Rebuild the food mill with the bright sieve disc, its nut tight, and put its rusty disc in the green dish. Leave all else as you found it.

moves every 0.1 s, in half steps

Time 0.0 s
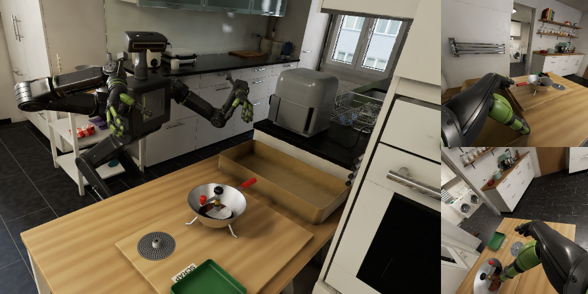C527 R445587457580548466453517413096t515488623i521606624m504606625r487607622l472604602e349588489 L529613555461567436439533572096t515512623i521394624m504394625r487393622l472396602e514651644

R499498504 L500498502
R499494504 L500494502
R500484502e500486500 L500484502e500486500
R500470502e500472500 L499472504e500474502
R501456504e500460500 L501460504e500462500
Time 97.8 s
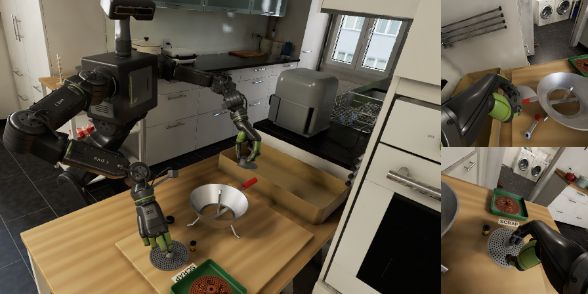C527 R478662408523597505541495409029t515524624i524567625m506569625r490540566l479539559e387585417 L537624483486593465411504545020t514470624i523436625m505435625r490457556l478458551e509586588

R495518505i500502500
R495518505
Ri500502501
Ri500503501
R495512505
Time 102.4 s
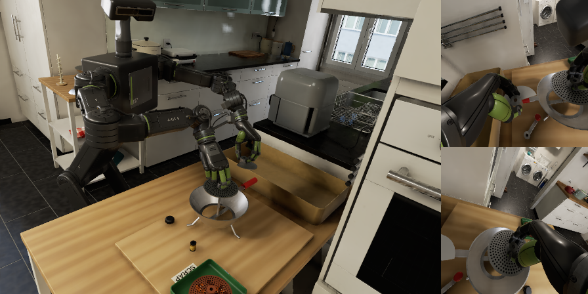C527 R516629446518598504542496409014t515533624i524562625m506563625r490542556l478542550e432581425 L537624483486593465411504545020t515470623i523436625m505436625r490457556l478458551e509586588

hold
R499500504
R500504502
R500508502
R498508501t503518493r500501500
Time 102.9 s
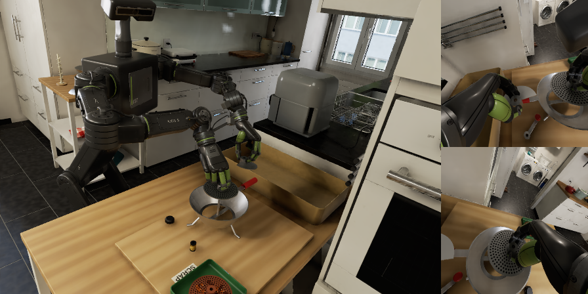C527 R516630446518598504542496409014t515533624i524562625m506563625r490542556l478542550e432582425 L537624483486593465411504545020t515470623i523436625m505436625r490457556l478458551e509586588

R498506501
R498506501
R500508502
R499508504
R497504503
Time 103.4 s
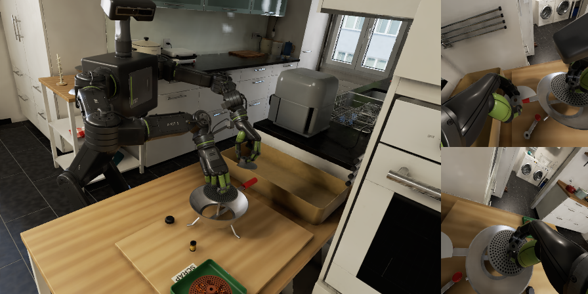C527 R516633446518598504542496409014t516533623i524563625m506563625r490543556l478542550e432583426 L537624483486593465411504545020t515470623i523436625m505436625r490457556l478458551e509586588

R497500503
Rt502517494i498490496
hold
hold
R499526504
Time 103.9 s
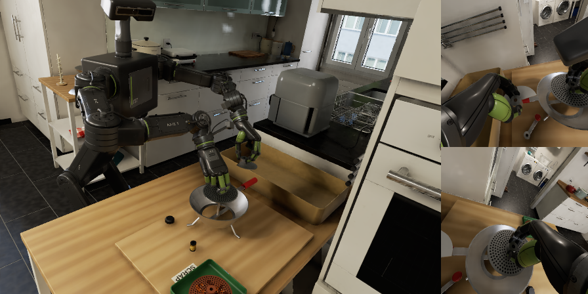C527 R516634446518598504542496409014t516533624i524562625m506562625r490543556l478542550e432584426 L537624483486593465411504545020t515470623i523436625m505436625r490457556l478458551e509586588

R499556504
R498574501
R498572501e506528508
R497560503
R497542503
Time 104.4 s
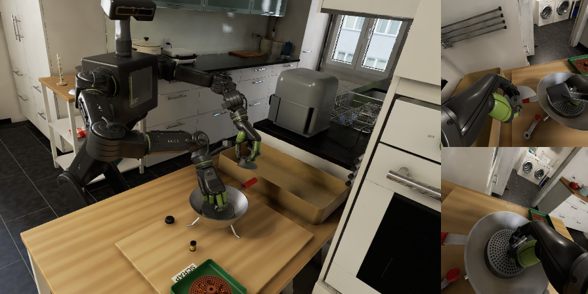C527 R516652446518598504542496409014t516533624i524562625m506562625r490543556l478542550e433591427 L537624483486593465411504545020t515470623i523436625m505436625r490457556l478458551e509586588

R497530503
R498522501
R498510501
hold
Rt500517494 Lt500485496m501508497
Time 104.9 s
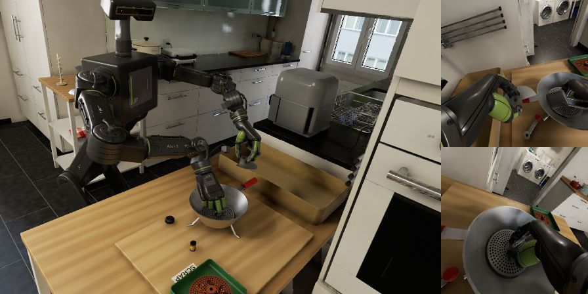C527 R516656446518598504542496409014t516533624i524563625m506562625r490543556l478542550e433594427 L537624483486593465411504545020t515470623i523436625m506435625r490457556l478458551e509586588

R499500504
Rt500513496i498492498m500493498
R499498504t500504499i499498499m500498499
R500492502t501499500i500501500m500501500 L500494502
R500470502t501497500i500503500m500503500
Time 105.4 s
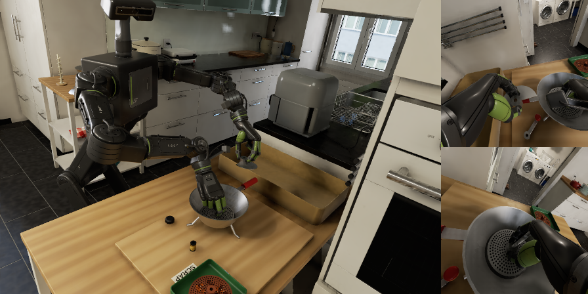C527 R516656446518598504542496409018t516531624i524564625m506563625r490543556l478542550e433594427 L537624483486593465411504545020t514471624i523437625m507435625r490457556l478458551e509586588

R500442502t500495500i500505500m500505500 L497494503
R500422502t499489500i500511500m500511500r500498503l501498502e500464494 L497494505
R500414502i500508500m500509500r500498506l500498505e500460494 L499492504t502485496i499506499
R500412502t499493500r500499505l500499504e503460497
R495416497m500501500r500499503l500499506 L496496499
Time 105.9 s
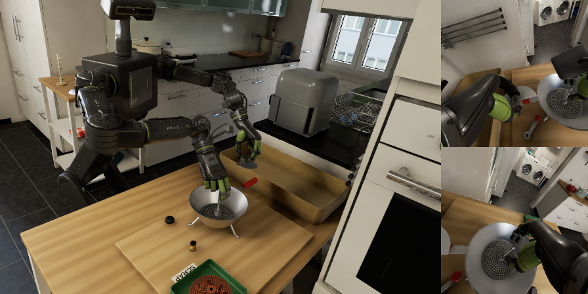C527 R516635446518598504542496409039t515520624i524574625m506574625r490541561l478540555e432585426 L537623483486593465411504545020t514471624i523436625m507435625r490457556l478458551e509586588

R478434464501500496500r500500502 L492496490
R458460428504502491500r500500502l501499504 L487496478500500498500
R443488399508504484500r500500502 L480498466t503485496
R437512391510506478500r500500502 L474500456
R439536398510506478500r500500502 L474502456502500499500
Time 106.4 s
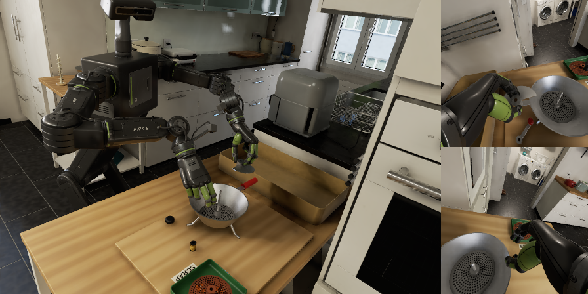C527 R504630423531595509538496408039t515520624i524574625m506574625r490541564l479539559e409583418 L533623474487593465411504545020t515471624i523436625m507435625r490457556l478458551e508586581

R449554415509504480500r500500502e409506492 L476500457e486494451
R468574447505504487500e449508497 L479500460e485492453
R484588475501502494500 L479500460
R495584497500500498500 L478502457500500498500
R498566501 L476500455
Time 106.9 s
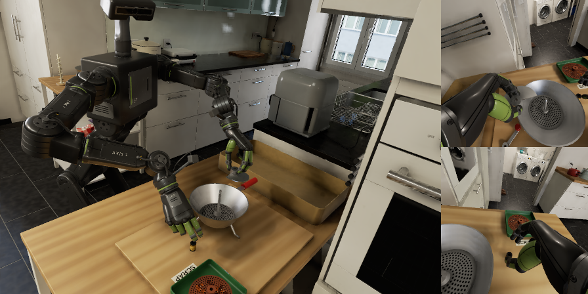C527 R499651413539591512537496407039t515520624i524574625m506574625r490541566l479539559e397587417 L527624462488593467411504546020t515471624i523436625m507435625r490457556l478458551e504585569

R498534501 L474500456
L473500458500500498500
L474502463
R499496504 L477506469
L478508474500500500500
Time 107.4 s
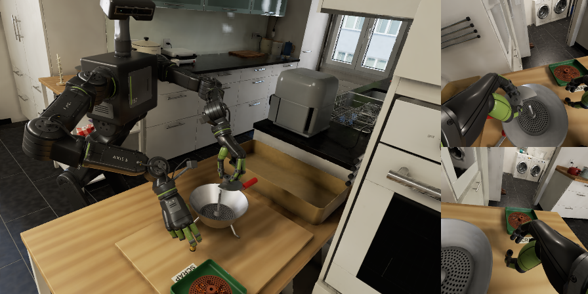C527 R498654412539591511536496407039t515520624i524574625m506574625r490541566l479539559e398588417 L521626451488594467411505546020t515471624i523436625m507435625r490457556l478458551e498585557

L479508478
L480508481
L483506485
L489502495
L496498501
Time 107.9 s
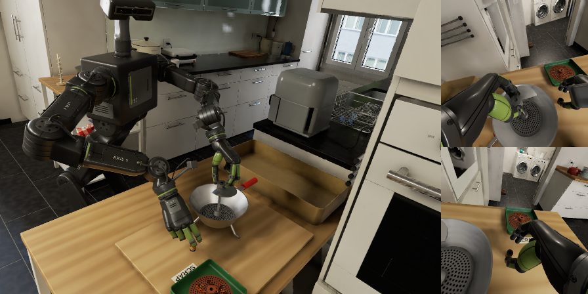C527 R498654412539591511536496407039t515520624i524574625m506574625r490541566l479539559e398588417 L517629447488594468411504546020t515471624i523436625m507435625r490457556l478458551e494587552

R499496504 L499498504
Le497492495
hold
hold
hold
L499500506
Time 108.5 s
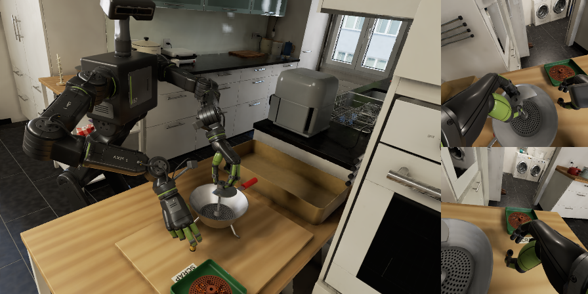C527 R498654413539591511536496407039t515520624i524574625m506574625r490541566l479539559e398588417 L517629447488594467411504546020t515471624i523436625m507435625r490457556l478458551e494586552

L499504506
L499506506
L499508504
L497508503
L497508503
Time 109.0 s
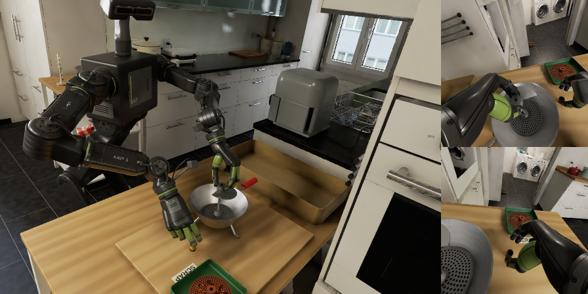C527 R498654413539591511536496407039t515520624i524574625m506574625r490541566l479539559e398588417 L517631447488594468411504546020t515471624i523436625m507435625r490457556l478458551e494587552

L497506503
L499506504
hold
hold
hold
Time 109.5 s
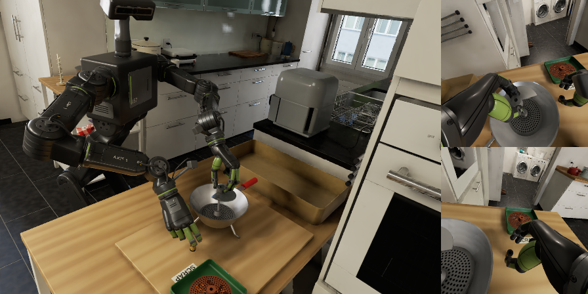C527 R498654413539591511536496407039t515520624i524574625m506574625r490541566l479539559e398588417 L517633447488594468411504546020t515471624i523436625m507435625r490457556l478458551e494588552

R499522504t500504500i500496500m500496500 L499520504
R499546504 L499546504
R497548503t500504500m500496500 L500560502
R499532504t500503500i500496500m500496500 L500556502
R497514503t500503500 L497544503
